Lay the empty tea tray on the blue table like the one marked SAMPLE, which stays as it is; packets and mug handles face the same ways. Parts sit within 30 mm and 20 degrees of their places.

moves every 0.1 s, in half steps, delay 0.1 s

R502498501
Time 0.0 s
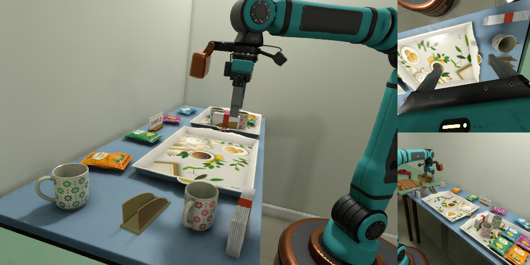C518 R530535404500600500475500403110

R495500504500500503500
R482504507501498506500
R458516513503496512500
R427530521506494519500
R396544530507490528500
R372554535508488533500
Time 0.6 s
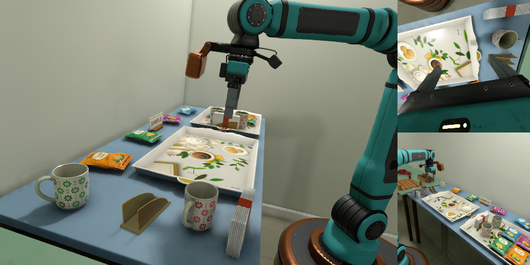C518 R523537405494600502477500403110

R359562539509488539500
R353564540509488542500
R350564541508488543500
R350564541508486543500
R349562539506486542500
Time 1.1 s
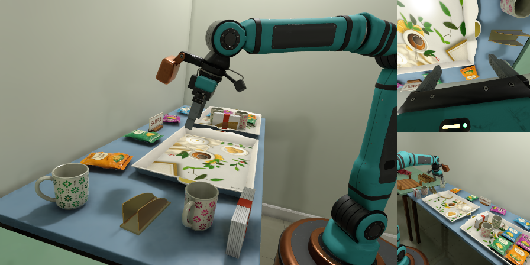C518 R499548411473596505484500401110

R349562539505486544500
R350562538505488544500
R353562537503488542500
R365560534504488538500
R381558529502490531500
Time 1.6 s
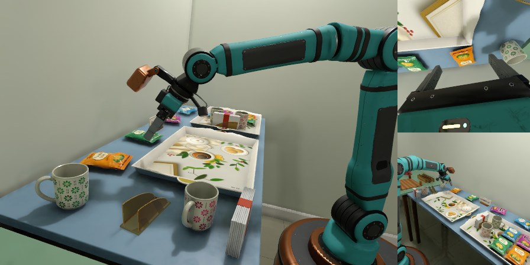C518 R468562418446584504493500400110

R410550520502494524500
R438538513501496516500
R464524508
hold
R494504501
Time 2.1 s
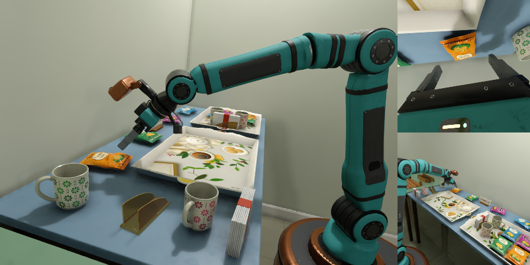C518 R453570421436577502497500400110

hold
hold
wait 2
R503494502
hold
hold
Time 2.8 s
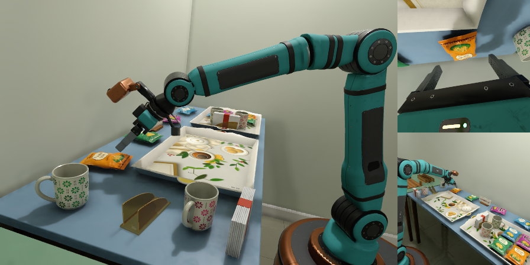C518 R452571421436576502497500400110

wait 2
R500500500
R496504502
R488514503
R479524504
R471536506
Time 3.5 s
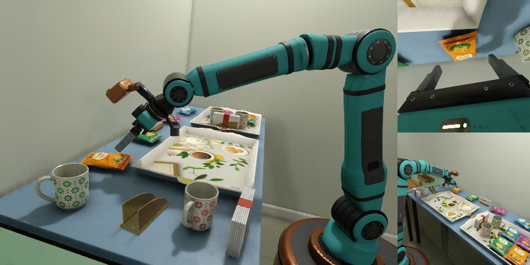C518 R451572421436576502497500400110

R461544506
R455552507
R451554506
R452558507
R452556507
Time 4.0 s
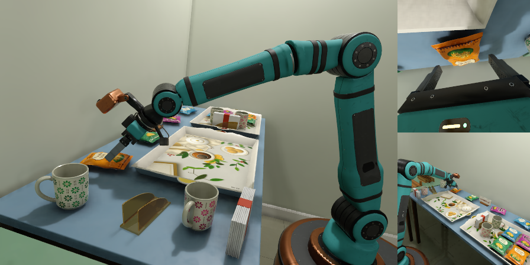C518 R442582422436577502497500400110

R457550508
R465540507
R474530505
R483518502
R490510503
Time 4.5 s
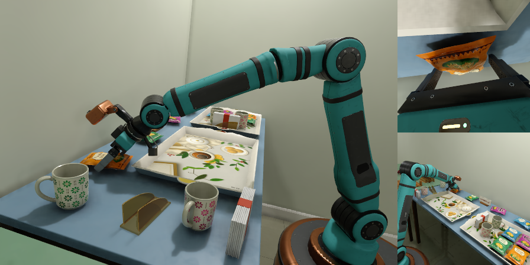C518 R436590423436577502497500400110

hold
hold
R502496501500500500460
R502496501500500500460
R502496501500500500460
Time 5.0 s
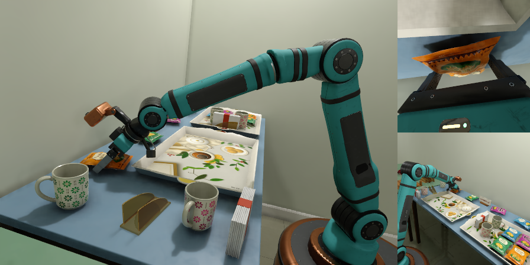C518 R435591423436577502497500400093

R502496501500500500490
R502496501500500500495
hold
hold
hold
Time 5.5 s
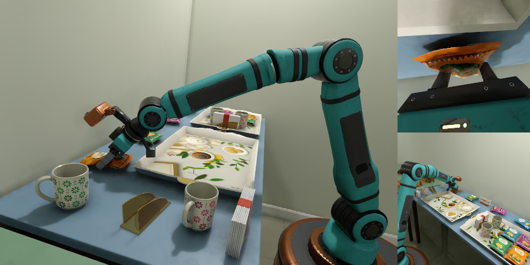C518 R435591423436577502497500400060

hold
R502490501
R504480501
R509464504
R514448508
R519438512
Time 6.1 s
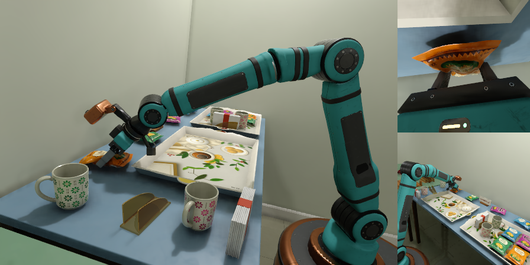C518 R435588423436577502497500400060

R523434512
R522442511
R520454510
R514472508
hold
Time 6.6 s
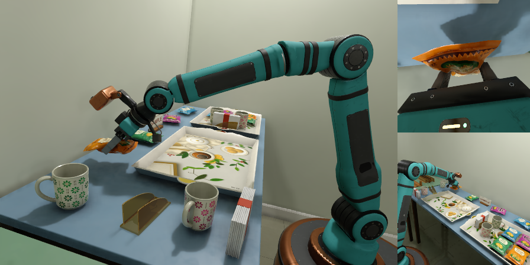C518 R439578425436577502497500400060

hold
hold
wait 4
R511496506
R519494512497502500500
R539492521
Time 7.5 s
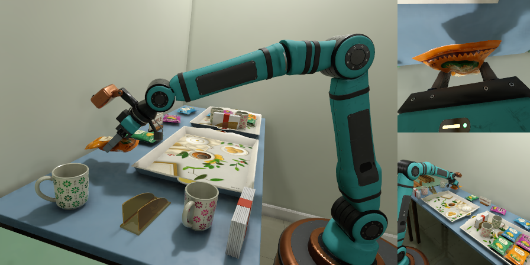C518 R439578426436577502497500400060

R558490533499504502500
R584488548500506500500
R605488560
R624486572500508500500
R634488577500508500500
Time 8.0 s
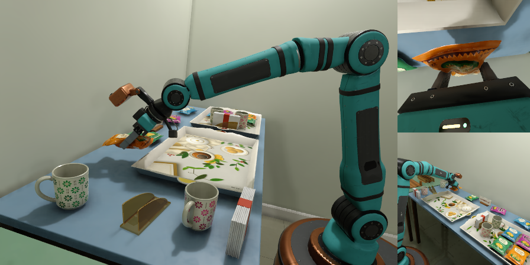C518 R454576435436576503494499400060

R640490579500510500500
R644492582501510498500
R644494582501510498500
R644496582501510498500
R645498580500510500500
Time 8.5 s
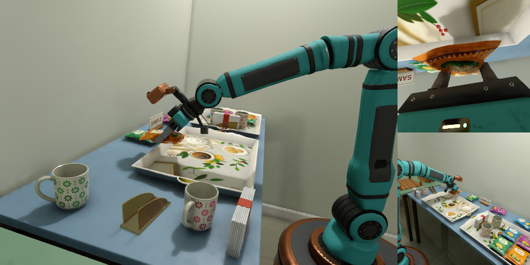C518 R478575449436576507489499401060

R645498580500510500500
R645498580500510500500
R644500582501508498500
R644502582501510498500
R644504582501510498500
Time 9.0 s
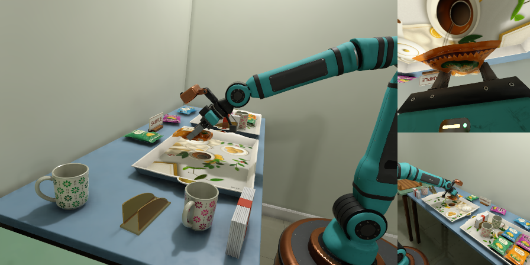C518 R507575466436576511482499402060

R645506580501510498500
R643508579501510498500
R639514578501508498500
R631518575500508500500
R617526567500508500500
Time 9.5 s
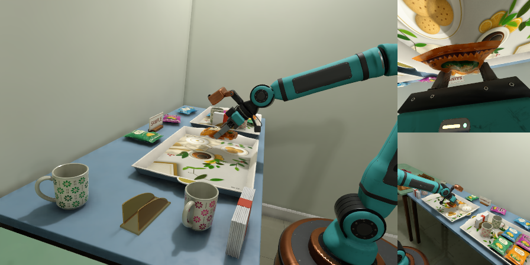C518 R533577482437576515477499403060

R600536557
R578544543501506498500
R555548531
R533548519
R518544509
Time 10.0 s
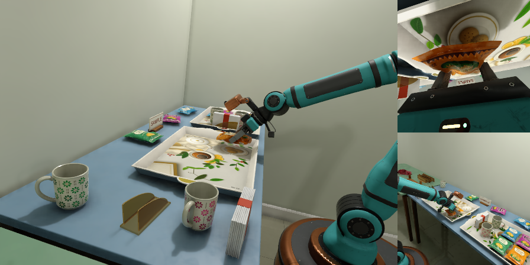C518 R547585490438576517473499404060

R508534503
R503522500500502500537
R503512500
hold
R502500501500500500500
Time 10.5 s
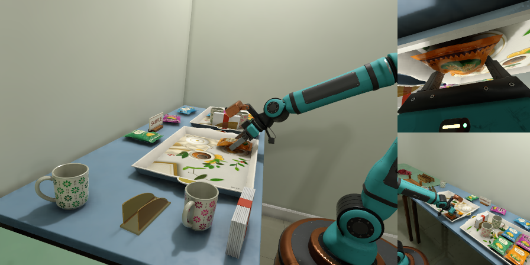C518 R548590491438576517473500404097

hold
R500500500
hold
hold
hold
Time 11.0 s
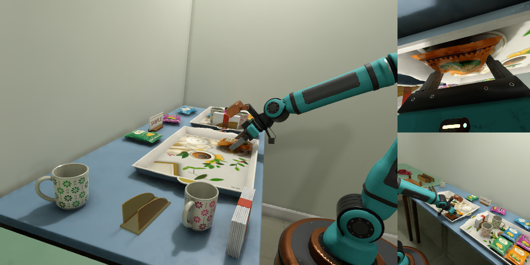C518 R548590491438577518473500404097

hold
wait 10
R504488498
R507476498
R508452503498502499500
R502434511498508499500
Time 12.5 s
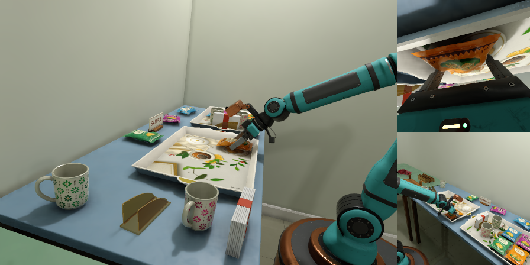C518 R548588491438577517473500404097

R480424530498516499500
R456422552500526497513
R430426575500536497500
R409432592498542496500
R398440601498546496500
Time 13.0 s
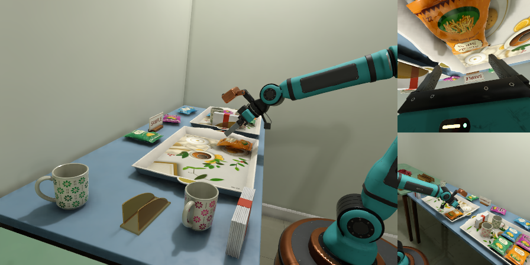C518 R540574500443578526457499410110

R391450603498548496500
R388464606498548496500
R386476607498550496500
R386488610498550496500
R384494608498550496500
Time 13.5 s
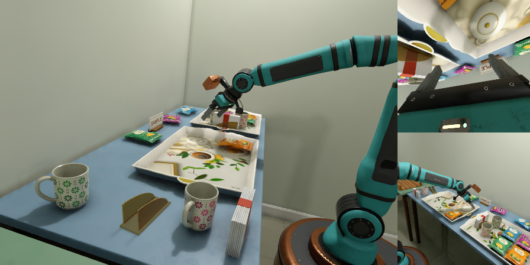C518 R518568520457581540432499427110

R384498608497548498500
R384498608497548498500
R386498607497548498500
R386498607497548498500
R385500604497548498500
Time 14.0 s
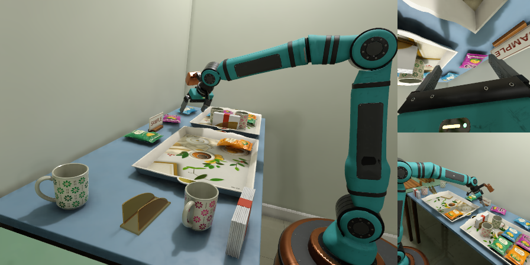C518 R496568540473583549412500452110

R388502604497548498500
R400516595497548498500
R415532584497544498500
R439552565497538500500
R461562549500530500500
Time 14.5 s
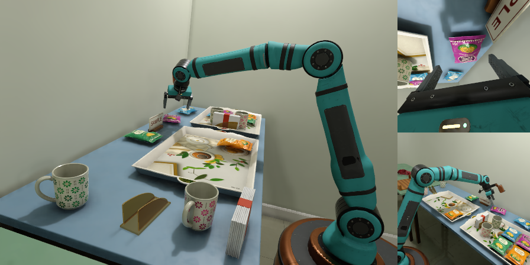C518 R478571556489585552402500478110

R481556533500520500500
R492540521
R498524513
hold
hold
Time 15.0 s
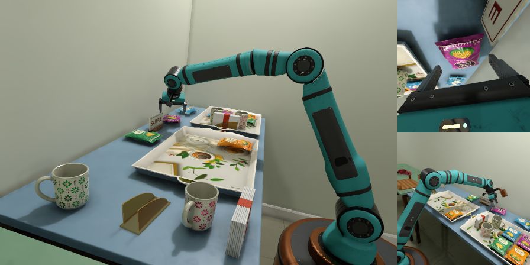C518 R474580562495585552401500489110

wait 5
R501496496
hold
hold
R500502500
R500510507499502502500
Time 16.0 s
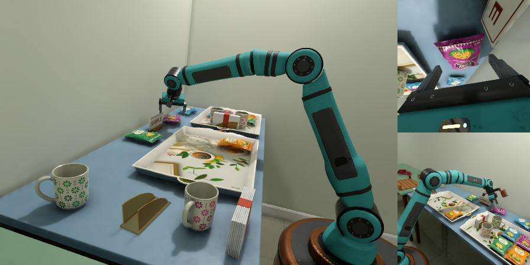C518 R474580562494585552401500489110

R501524518502506501500
R501538528502508501500
R501546536502510501500
R500548537500510500500
R501540533500508500500
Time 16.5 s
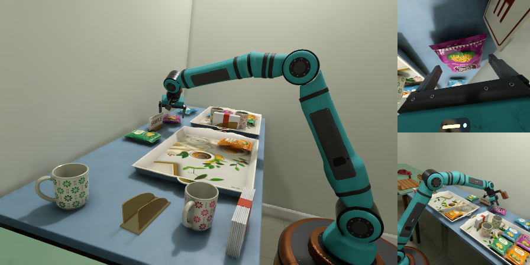C518 R474585565496585553400500492110

R500530523500506500500
R502516514
hold
R502500501
R500498500500500500460
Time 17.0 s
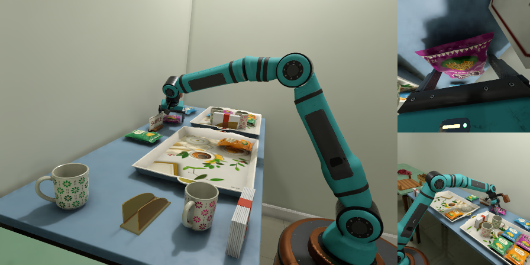C518 R474591570498585553400500496110

R501498498500500500460
R501496498500500500460
hold
hold
R501496498500500500497
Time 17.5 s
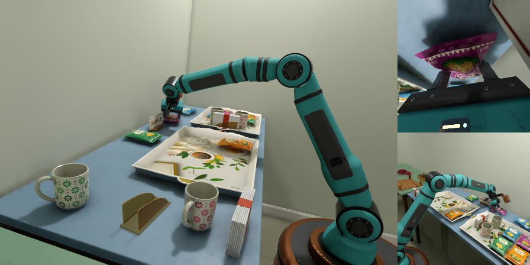C518 R474591570498585553400500496063

hold
hold
hold
R500490497
R500482497
R500466497
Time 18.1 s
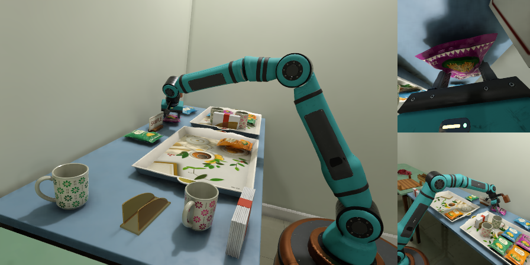C518 R473591570498585553400500496060

R502450497
R502438497
R502434497
R501440498
R501452498
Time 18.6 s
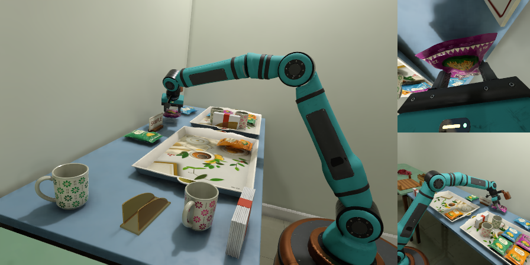C518 R473581570498585552400500496060

hold
hold
R501492498
hold
hold
hold
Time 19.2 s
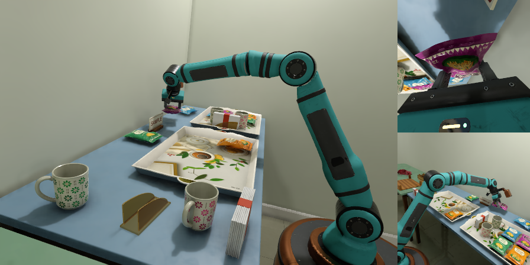C518 R473578570498585553400500496060

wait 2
R502486497502496501500
R504474491502490501500
R511462476502476501500
R522456454501464498500
R536460425500450500500
R552468397500442500500
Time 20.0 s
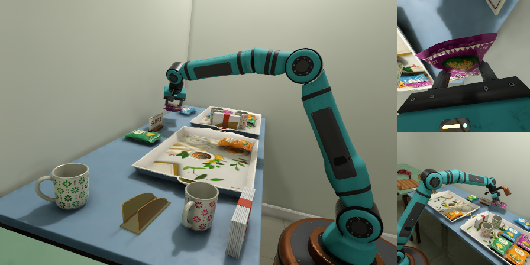C518 R475573567492585552401500484060

R563480375500436500500
R570488362500434500500
R573496355500432500500
R574498353500432500500
R575502352500432500500
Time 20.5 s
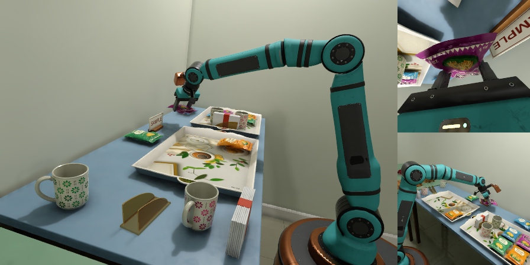C518 R489570541469585544419501442060

R575508352500432500500
R576518354500432500500
R575528356499432502500
R570540365497436500500
R562550379497442500500
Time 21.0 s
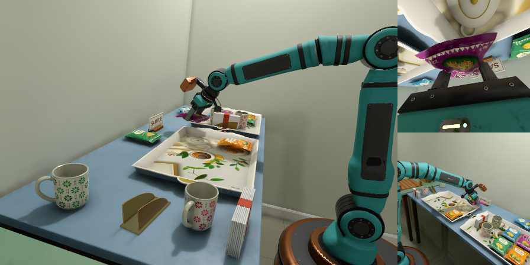C518 R503574514453584527451501413060

R549560404498454499500
R537566430498466499500
R522566457498480499500
R511558478
R507544490
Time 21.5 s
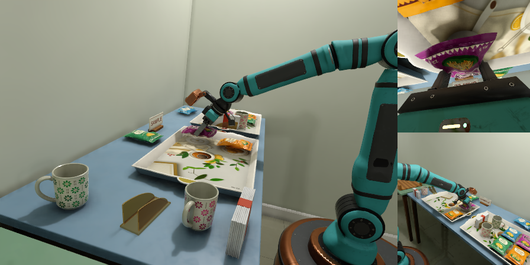C518 R510586501449585516472501404060

R502530497499498502537
hold
R501506498
R501502498500500500500
hold
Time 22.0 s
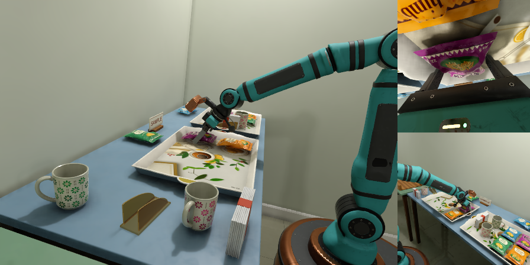C518 R510590501449584515473500404097

hold
hold
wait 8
R503488500
R506480499
R509462504498498499500
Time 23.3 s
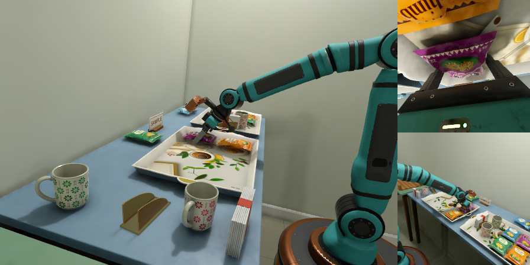C518 R510590501449585515473500404097

R510450513498496499500
R510434530498490496500
R507426550499484494500
R501424576497476490500
R496426599498468486513
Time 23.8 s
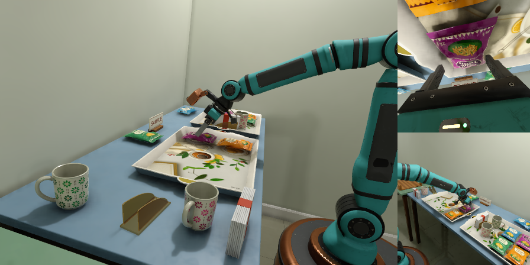C518 R512582504450586512477500403097

R489430619498464483500
R487434632498460483500
R485440641499458482500
R487448645500458483500
R485458648502458481500
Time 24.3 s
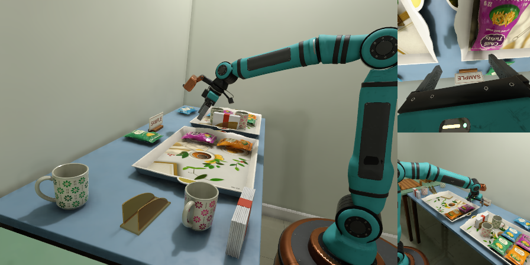C518 R509568528458591499502500400110

R485470651503458482500
R484480652503458482500
R484490655505458484500
R486494656506458482500
R485498658508458483500
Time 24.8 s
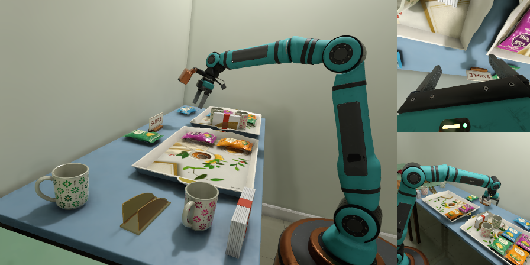C518 R505563554469595491527500404110

R484500655508458483500
R485504658508458483500
R486510656510458483500
R485516658512458484500
R484524655512458484500
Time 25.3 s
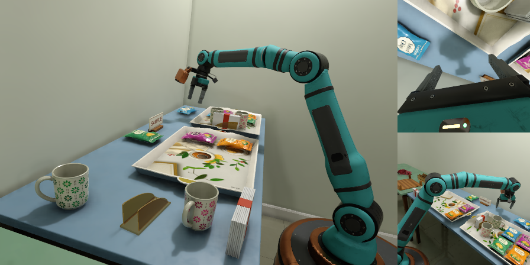C518 R501564587484598489555500416110

R483530654512458487500
R484538655512458487500
R483544650514460488500
R484548635514462488500
R484550615513468490500
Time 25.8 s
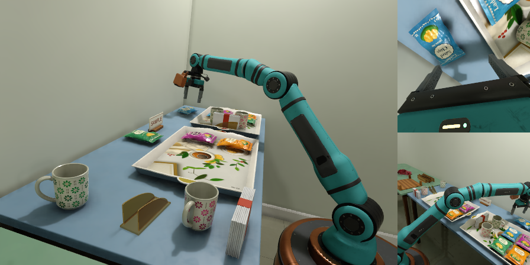C518 R497571617495600494576500435110

R487546588510474493500
R489540562509480494500
R491532536
R494522515
R496514505
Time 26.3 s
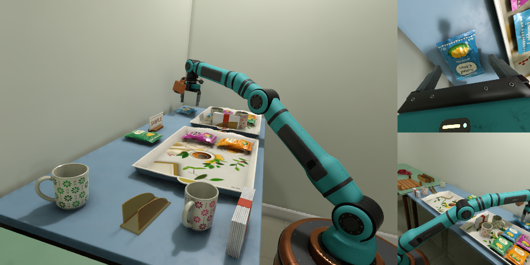C518 R494579632500600500585500447110

hold
hold
hold
hold
R499502494500498500500
R499510492500496500500
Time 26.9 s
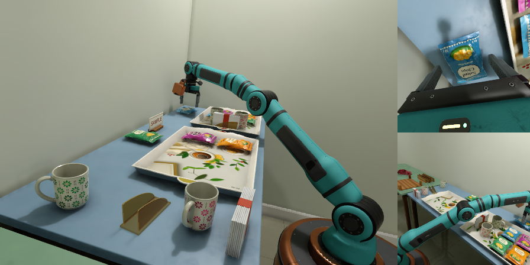C518 R494581632500600500585500447110

R495526486500492500500
R493540482500490500500
R492550481500488500500
R490552480500488500500
R493544482500490500500
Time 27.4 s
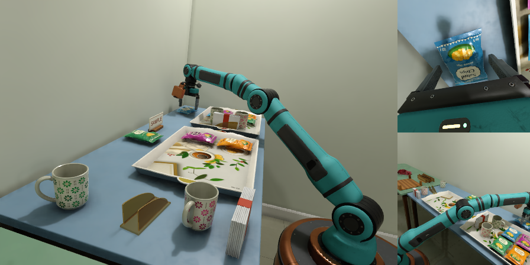C518 R493586630500600500587500451110

R494530485500492500500
R497516490
hold
hold
R502498497500500500460
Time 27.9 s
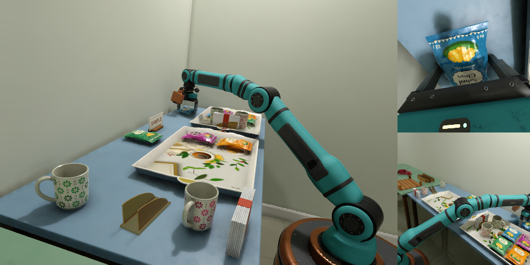C518 R491593628500600500590500456110

R502496497500500500460
R501496498500500500460
R501496498
hold
R501496498502500501497
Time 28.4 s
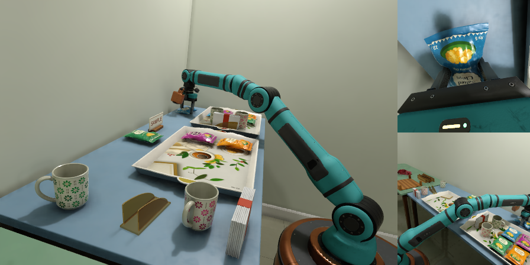C518 R491593628500600500590499456062

R502496497
hold
R502496497500500500500
R501490498
R502482497
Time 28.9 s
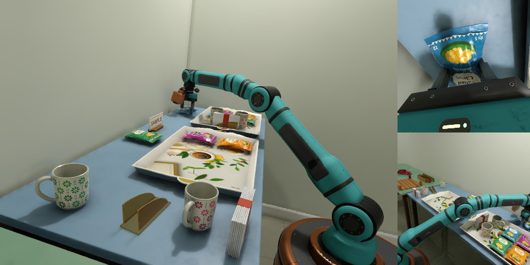C518 R491593628500600500590500456060

R502464491
R502448484
R501436478
R502434474
R503444475
